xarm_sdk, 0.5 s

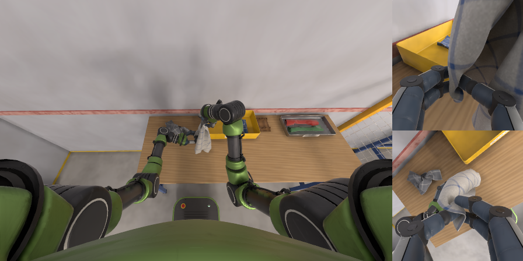R 505 -55 411, 28 6 -96, -50 -85 -19, 0, tips 0 -2 140, 12 4 145, -12 4 144. L 556 -7 175, 43 -84 -34, -89 -45 0, 0, tips 0 4 141, 12 -7 144, -12 -7 143. Base. Head 0 58. Camera 103 0 978, 53 0 -85, 0 -100 0
right.set_servo_cartesian([504.9, -54.9, 411.1, -168.6, -11.8, -32.8])
right.set_gripper_position(0)
right.move_thumb(0.0, -2.4, 140.5)
right.move_index(11.5, 4.3, 144.5)
right.move_middle(-11.5, 3.9, 143.9)
left.set_servo_cartesian([555.8, -6.8, 175.0, -179.3, -69.8, -63.8])
left.set_gripper_position(0)
left.move_thumb(0.0, 3.9, 140.9)
left.move_index(11.5, -6.8, 143.9)
left.move_middle(-11.5, -6.6, 143.4)
base.move(0.0, 0.0, 0.0)
head.move(0.0, 58.1)

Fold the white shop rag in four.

right.set_servo_cartesian([512.2, -67.7, 408.2, -174.8, -19.5, -19.9])
right.move_thumb(0.0, 16.3, 128.7)
right.move_index(11.5, -13.4, 134.6)
right.move_middle(-11.5, -13.1, 134.9)
left.set_servo_cartesian([559.9, 24.7, 189.5, -164.6, -63.7, -73.9])
left.move_thumb(0.0, -15.9, 128.9)
left.move_index(11.5, 9.6, 135.5)
left.move_middle(-11.5, 8.7, 136.2)
base.move(-0.1, 0.1, 0.0)
